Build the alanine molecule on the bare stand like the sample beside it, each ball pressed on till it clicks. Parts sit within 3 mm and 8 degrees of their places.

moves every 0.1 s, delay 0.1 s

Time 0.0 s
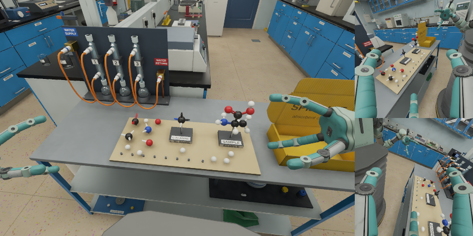C542 R552565308405527514518513598142t500418647i571541647m429541647e624596251 L416580308587520545549462422142t500582647i571459647m429459647e379618234 E508542

R500499499 L500499499
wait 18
B504502501
B515508502
B529516504
B541522506
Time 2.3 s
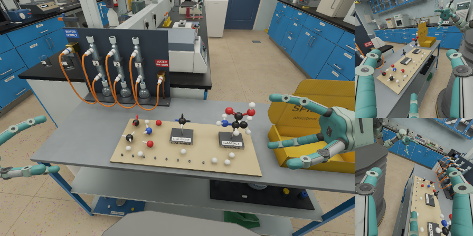C542 R552565309405527514518513598142t500418647i571541647m429541647e624596252 L416579308587520546550463421142t500582647i571459647m429459647e379618235 E508542

B548526508
B551527508
B547525507
B537520506
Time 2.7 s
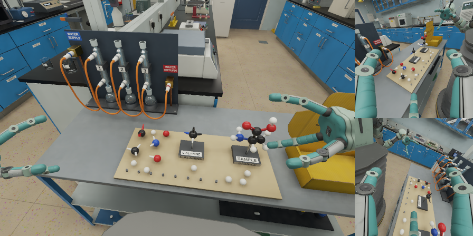C542 R552566308405527513518514597142t500418647i571541647m429541647e625596247 L416580308587520545549462422142t500582647i571459647m429459647e380618230 E508542

B523513504
hold
hold
hold
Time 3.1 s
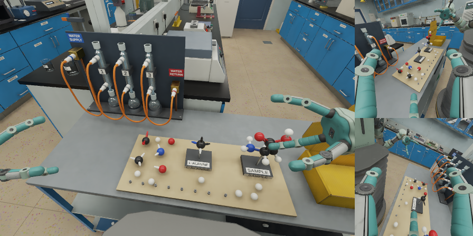C542 R552565307405527513518513598142t500418647i571541647m429541647e625596248 L416580306587520545549462422142t500582647i571459647m429459647e380618231 E508542

hold
hold
hold
hold
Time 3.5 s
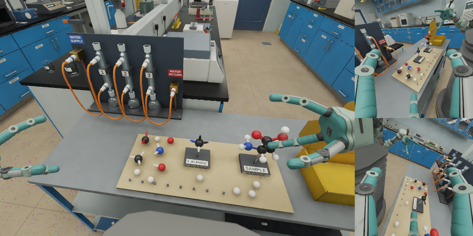C542 R552566309405527514518513598142t500418647i571541647m429541647e624596251 L416580308587520545549462422142t500582647i571459647m429459647e379618234 E508542

hold
hold
hold
hold
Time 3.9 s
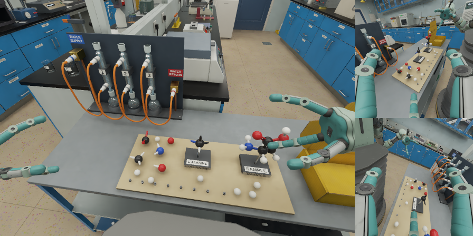C542 R552565308405527514518513598142t500418647i571541647m429541647e624596251 L416579307587520545549462422142t500582647i571459647m429459647e379618234 E508542

hold
hold
E491508
E476524
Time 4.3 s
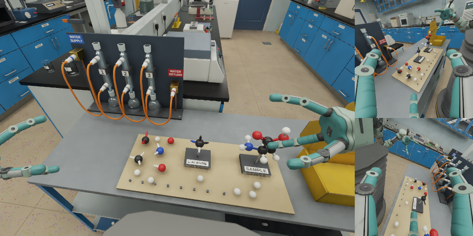C542 R552566308405527513518513598142t500418647i571541647m429541647e624596250 L416580308587520545549462422142t500582647i571459647m429459647e379618234 E508542

E464535
E468532
hold
hold
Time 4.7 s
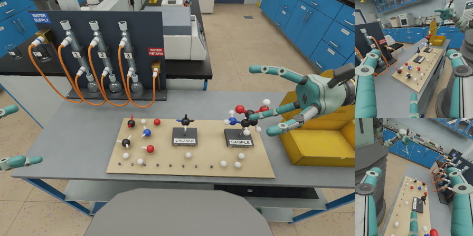C549 R542563316404527502506513599142t500418647i571541647m429541647e620593268 L407577299581520556559462428142t500582647i571459647m429459647e379615221 E501549

hold
hold
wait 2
R492499501493501499500 L502502501498500500500t500497500i498501500m502501500
R483499505485502497500 L504505504496500501500t500489500i490506500m510506500
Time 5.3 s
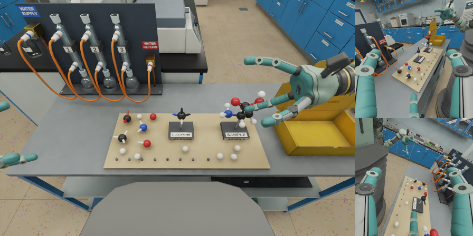C550 R540562318404527500504513599142t500418647i571541647m429541647e619593270 L405576298580520557560462429142t500582647i571459647m429459647e379615219 E500550

R466500510471504494500 L505508507494501502500t500488500i490506500m510506500
R453502515461505491500 L506510509493501502500t500490500i491505500m509505500
R442505519453508486500 L507513512491501502500t500493500i491505500m509505500
R437509520452510481500e456481561 L510517516488501503500t500495500i490506500m510506500
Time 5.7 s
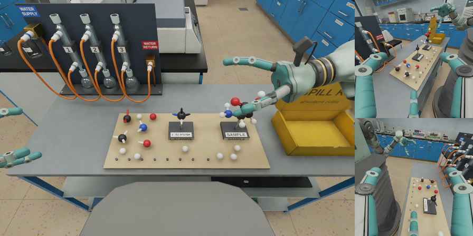C550 R526564322406534492512551585142t500418647i571541647m429541647e612590284 L407580301580526554560458432118t500567647i558467647m442467647e377613221 E500550

R436515520454512475500e451477561 L512520518486501504500t500495500i491505500m509505500
R436521519458514472500 L513522519485501504500t500494500i490505500m510505500
R438528518464517469500 L514523520485500504500t500493500i490506500m510506500
R441533517471520467500 L514523521484500504500t500492500i490506500m510506500
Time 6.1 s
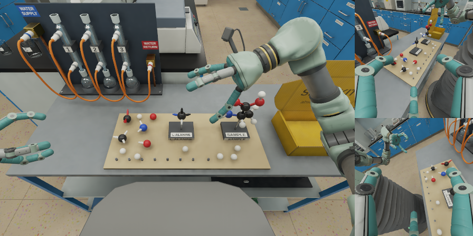C550 R507569328416552483537577552142t500418647i571541647m429541647e600584300 L411587306579537549561450438098t500561647i547472647m453472647e374610223 E500550

R444538516478522467500 L515523521484500505500t500492500i490506500m510506500
R447542515484524467500 L515523521484500505500t500492500i490506500m510506500
R449545515490526468500 L515523521484499506500t500492500i489506500m511506500
R451547514495528469500e438485522 L515523521484498506500t500491500i495503500m505503500e492489530
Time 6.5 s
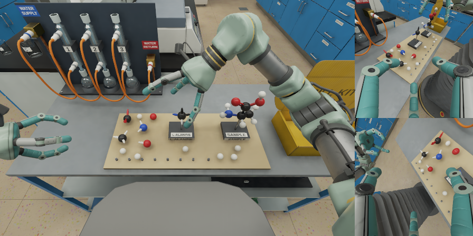C550 R489584334437576484574565518142t500418647i571541647m429541647e582575313 L416596314577549540564443448072t500551647i535480647m465480647e370606230 E500550

R453547512499528472500 L515524521484498506500t500488500i495503500m505503500
R457545510503527475500 L515524522484498506500t500488500
R466536508505523481500 L515524522484498507500t500496499i493504498m507504498
R476526506505517486500 L516523522485498507500t500482494i476514489m524514489
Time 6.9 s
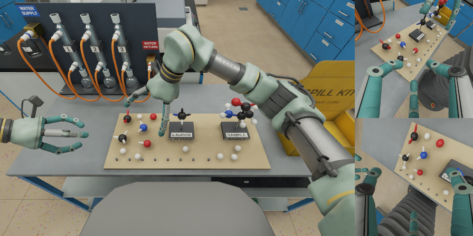C550 R474600339462593499592537490142t500418647i571541647m429541647e562570320 L421605321573561531569439461054t500537647i529483647m471483647e368602240 E500550

R487514503504510493500 L516523521485497507500t500495499i495503499m505503499
L516523521485497507500t500485496i487508494m513508494
L516524522485497508500t500505503i513493505m487493505
R501499499500500500500 L516524522485497508500i512493504m488493504e514500541
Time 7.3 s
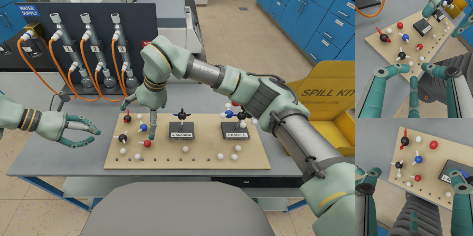C550 R469606341471596507593529480142t500418647i571541647m429541647e552569321 L426614328566572521575439474023t500524644i515492642m485492642e368599252 E500550

L516523521486496508500
L515522520487496508500
R501498498 L515522520487496508500
L514521519488496508500
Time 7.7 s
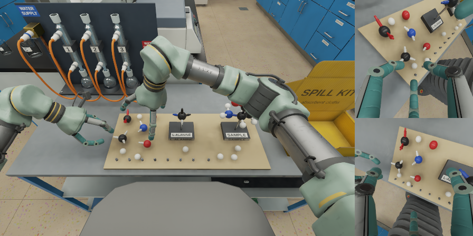C550 R469606341472596506594529480142t500418647i571541647m429541647e552569321 L430623335559580510581443487048t500532647i528484646m472484646e372599265 E500550

L512517516490497507500
L510513512492498506500
L507510509494498504500
L506508507495498503500
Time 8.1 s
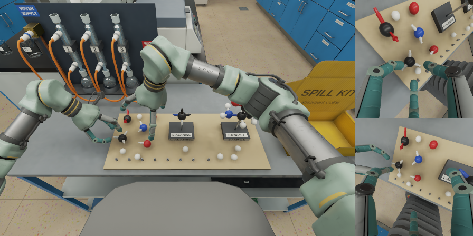C550 R469606340472596506594529480142t500418647i571541647m429541647e552569321 L434629340552585502585448497049t500532647i528484647m472484647e377598275 E500550

L504505505
hold
L502499500500500501500
hold
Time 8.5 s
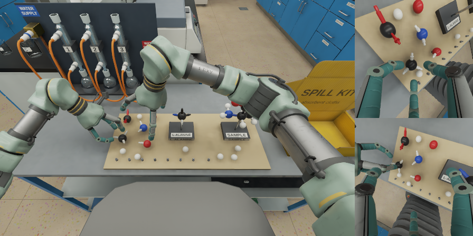C550 R469606340472596506594529480142t500418647i571541647m429541647e552569321 L435631342550586500586450500049t500532647i528484647m472484647e380598279 E500550

hold
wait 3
R502498498 L502497498
hold
hold
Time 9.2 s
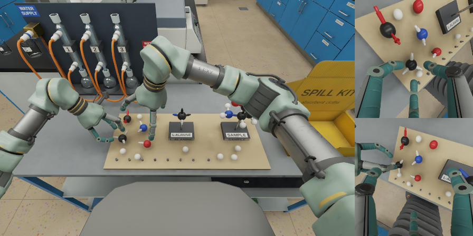C550 R469606340472596506594529480142t500418647i571541647m429541647e552569321 L435631342550587500587450500049t500532647i528484647m472484647e380597279 E500550

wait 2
L502503499
L503508498
L505515498
L506519498
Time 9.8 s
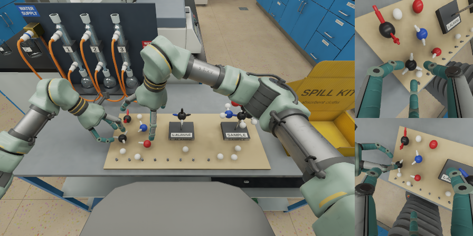C550 R469606340472596506594529480142t500418647i571541647m429541647e552568321 L435632342550587500587450500049t500532647i528484647m472484647e380598279 E500550

L506521498
L506520498e510513499
L505515499
L505510499
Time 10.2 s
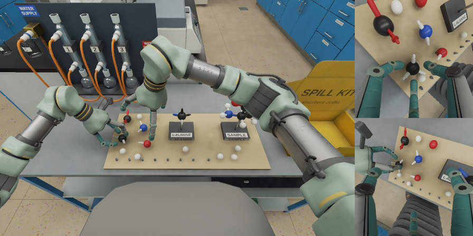C550 R469606340472596506594529480142t500418647i571541647m429541647e552568321 L437639342550587500587450500049t500532647i528484647m472484647e382601277 E500550

L503505499
hold
hold
Lt500495500i496502500m504502500
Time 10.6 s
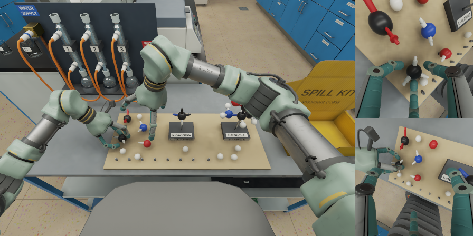C550 R469606340472596506594529480142t500418647i571541647m429541647e552568321 L438642342550587500587450500049t500532647i528484647m472484647e383603277 E500550

Lt500487500i490506500m510506500
Li490506500m510506500
Lt500495498i494504498m506504498
Lt500485492i481511489m519511489
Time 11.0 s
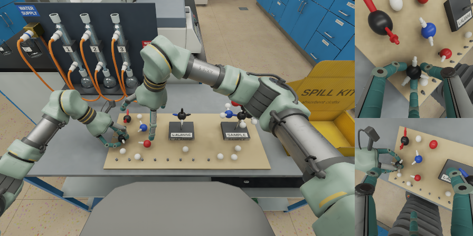C550 R469606340472596506594529480142t500418647i571541647m429541647e552568321 L438642342550587500587450500032t500523647i521488647m479488647e383603277 E500550

Lt500473484i468519476m532518476
Lt500471483i465520474m534519474
Lt500477487i471516480m528515481
Lt500474485i467518476m532517477
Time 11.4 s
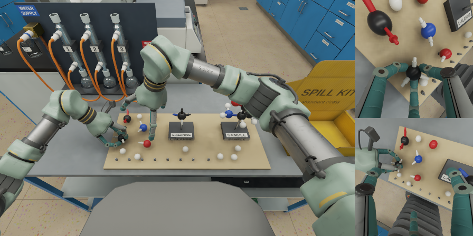C550 R469606340472596506594529480142t500418647i571541647m429541647e552568321 L438642341550587500587450500027t500521645i519489645m481490645e383603277 E500550

Lt500471483i464520472m535519473
Lt500468480i461522467m538521468
L500498499500501500500
hold
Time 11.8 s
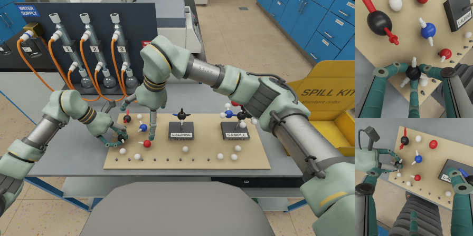C550 R469606340472596506594529480142t500418647i571541647m429541647e552568321 L438642341550587500587450500027t500520645i519489645m481490645e383603277 E500550

Lt500469480
hold
R500499498t500508500i493496500m507496500 L499496499
R498500497t500512500i490494500m510494500 L499493499
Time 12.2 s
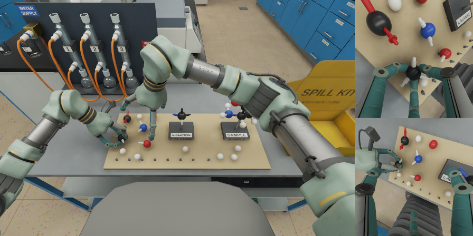C550 R469606340472596506594529480142t500418647i571541647m429541647e552568321 L438642341550586499586450499026t500520645i519489645m481490645e383603277 E500550

R496500496500501500500t500511500i490495500m509495500 L499486499501500500500
R495501496t500508499i491495499m509495499 L499478498502501500500
R494501496t500506500i491495500m509495500 L497468496505506498500t500471482i463522469m537519471
R495501496500501500500t500505500i491494500m509495500 L494459494511513497500t500477487i469519477m531516479
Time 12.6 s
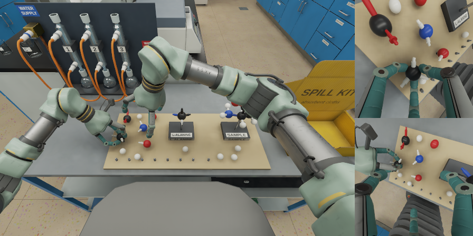C550 R468606340472596506593529479120t500432647i558534647m441534647e551569321 L438639341550586500586450498026t500520645i519488645m481490645e382602277 E500550

R494502495500502500500t500506500i490494500m510494500 L490450491518521495500t500479489i471518480m529514482e480481494
R493503494t500507500i490494500m510494500 L486443489525528493500e476478489
R490505493500502500500t500508500i490494500m510494500 L483439486529533493500t500475486i467520475m532517477e474476485
R489506493500502500500t500508500i490494500m510494500 L481437486532534493500t500472483i464521470m536519472e474474484
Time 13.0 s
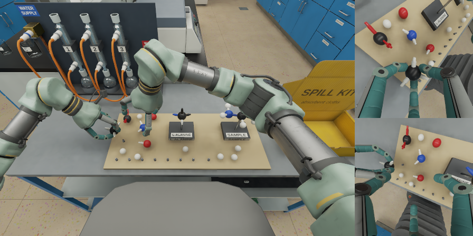C550 R466607338472596507593529478096t500440647i547527647m453527647e549569321 L435624339555583504581448472027t500520645i520489645m481489645e376596275 E500550

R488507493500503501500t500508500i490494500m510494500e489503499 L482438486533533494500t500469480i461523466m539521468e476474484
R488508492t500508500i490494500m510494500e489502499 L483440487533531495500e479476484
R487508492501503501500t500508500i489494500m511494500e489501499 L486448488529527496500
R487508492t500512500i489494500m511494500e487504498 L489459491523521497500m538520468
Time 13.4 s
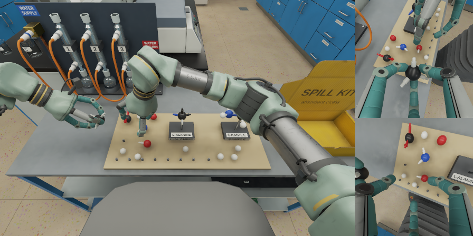C550 R462610337472596507592529475071t500450647i535520647m465520647e546571320 L429603336564576511558462428026t500520645i519489645m482490645e367587269 E500550

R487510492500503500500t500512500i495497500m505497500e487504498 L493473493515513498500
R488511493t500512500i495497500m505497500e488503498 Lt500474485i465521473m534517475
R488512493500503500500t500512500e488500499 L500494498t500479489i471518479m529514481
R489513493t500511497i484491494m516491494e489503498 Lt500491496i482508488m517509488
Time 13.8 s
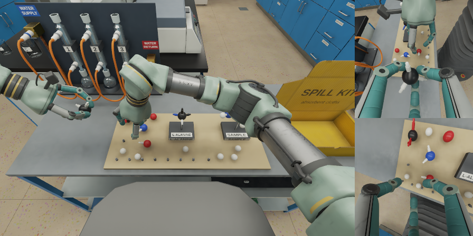C550 R457613334472596508592529472047t500464647i526515647m474515647e542572320 L426592333569571515541479412000t500505637i507499638m494497638e364583266 E500550

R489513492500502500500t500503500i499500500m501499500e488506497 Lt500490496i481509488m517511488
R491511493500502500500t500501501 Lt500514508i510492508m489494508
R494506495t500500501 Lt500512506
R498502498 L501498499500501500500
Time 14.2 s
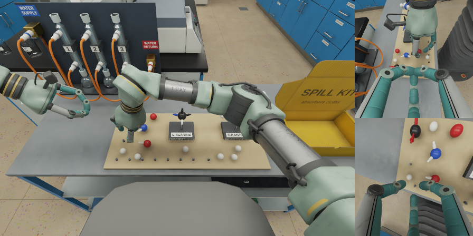C550 R453618332472596509591529470034t500472646i520512646m479512646e538573319 L426592333569571515541479411000t500508641i508498641m493497641e364583266 E500550

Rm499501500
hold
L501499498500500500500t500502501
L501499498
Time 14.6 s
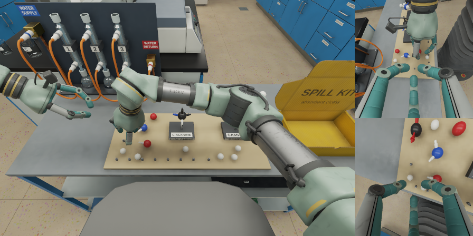C550 R452619332472596509591529469038t500473646i523514647m477513647e538573319 L426592334569571514540479411021t500518646i517490647m484491646e364582267 E500550

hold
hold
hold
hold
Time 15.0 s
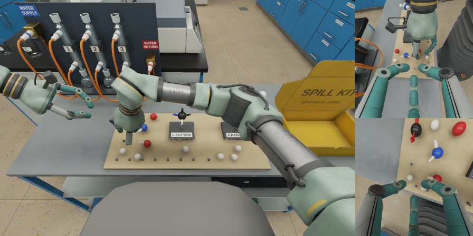C550 R452619332472596509591529469038t500473646i523514647m477513647e538573319 L426592333569571514540478411022t500519646i517490647m484491646e364583267 E500550

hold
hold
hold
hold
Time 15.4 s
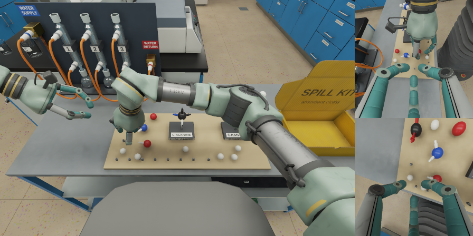C550 R452619332472596509591529469038t500473646i523514647m477513647e538573319 L426592333569571514541478411022t500519646i517490647m484491646e364583267 E500550

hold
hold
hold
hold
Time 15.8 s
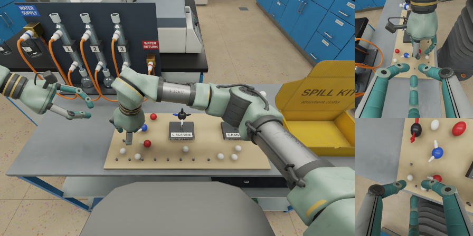C550 R452619332472596509591529469038t500473646i523514647m477513647e538573319 L426592333569571514541478411022t500519646i517490647m484491646e364583267 E500550

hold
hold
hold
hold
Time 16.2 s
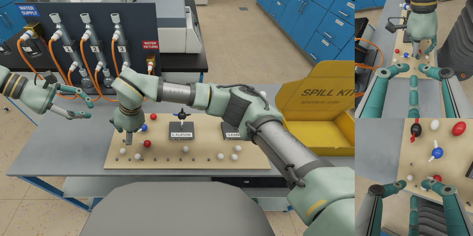C550 R452619332472596509591529469038t500473646i523514647m477513647e538573319 L426592333569571514541478411022t500519646i517490647m484491646e364583267 E500550

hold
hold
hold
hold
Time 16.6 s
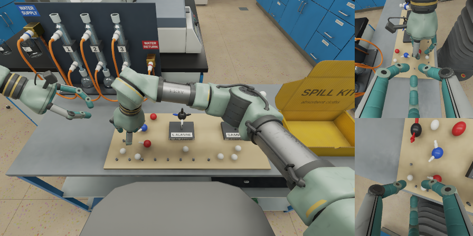C550 R452619332472596509591529469038t500473646i523514647m477513647e538573319 L426592333569571514541478411022t500519646i517490647m484491646e364583267 E500550

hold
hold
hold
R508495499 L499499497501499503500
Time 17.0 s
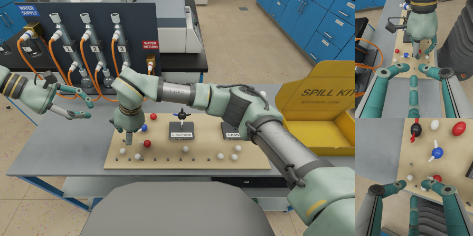C550 R452619332472596509591529469038t500473646i523514647m477513647e538573319 L426592333569571514541478411022t500519646i517490647m484491646e364583267 E500550

R518491500501500500500 L497501495501498507500
R533483501 L493503492502495514500
R546477501502501501500 L491505489503493520500
R557472501502501501500 L489507487504492523500
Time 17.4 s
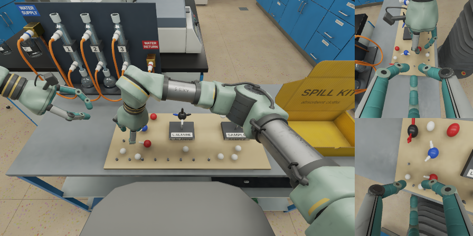C550 R457617332473596510591529470038t500473646i523514647m477513647e542572320 L424593332564575516544482412022t500519646i517490647m484491646e363581265 E500550

R563470501502501501500 L488507486504492524500
R565470502502500501500e559485498 L490506488503493520500
R565472502502500501500e559486494 L492504491502494515500
R566473502503500500500e562489489
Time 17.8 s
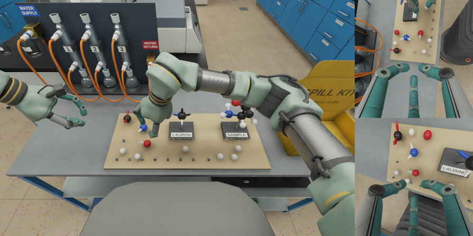C550 R476608333471595513590531469038t500473646i523514647m477513647e561567321 L419596329540588525554499416022t500519646i517490647m484491646e359574263 E500550

R566475502503501500500
R567477502503501500500 L500499498500500501500
R568479502502501501500
R569482502502501501500
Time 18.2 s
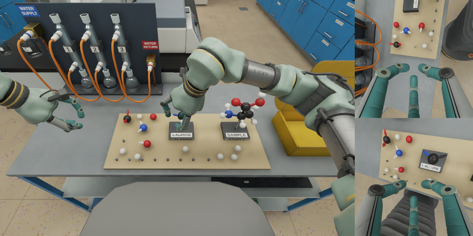C550 R498600334471594516590533470038t500473646i523514647m477514647e582563316 L418597328533590527557504418022t500519646i517490647m484491646e358573262 E500550

R570484502502501501500
R570487502503500500500
R570490502503500500500
R570494502503500501500
